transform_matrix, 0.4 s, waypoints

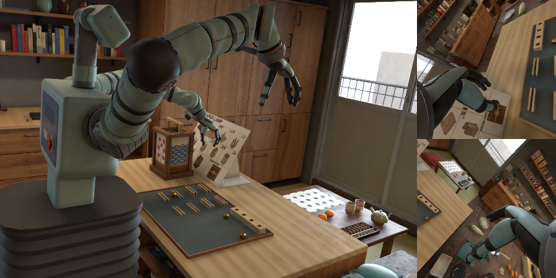R 380 -408 525, 0 0 -100, 100 0 0, 81, tips 13 -10 103, 18 89 104, 3 89 105. L 612 227 214, 0 1 -100, -80 60 1, 34, tips 13 -16 104, 18 -63 106, 3 -63 105. Base. Camera -251 -1069 664, 53 80 -27, 84 -53 8
right matrix: 0.003 1.000 0.004 0.380 1.000 -0.003 0.001 -0.408 0.001 0.004 -1.000 0.525; gripper: 0.081; thumb: 0.013 -0.010 0.103; index: 0.018 0.089 0.104; middle: 0.003 0.089 0.105
left matrix: -0.600 -0.800 -0.002 0.612 -0.800 0.600 0.011 0.227 -0.007 0.008 -1.000 0.214; gripper: 0.034; thumb: 0.013 -0.016 0.104; index: 0.018 -0.063 0.106; middle: 0.003 -0.063 0.105
base: 0.000 0.000 0.000

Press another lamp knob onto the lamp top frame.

right matrix: 0.003 1.000 0.003 0.380 1.000 -0.003 0.002 -0.408 0.002 0.003 -1.000 0.525
left matrix: -0.868 -0.496 -0.003 0.573 -0.496 0.868 0.004 0.081 0.001 0.005 -1.000 0.152
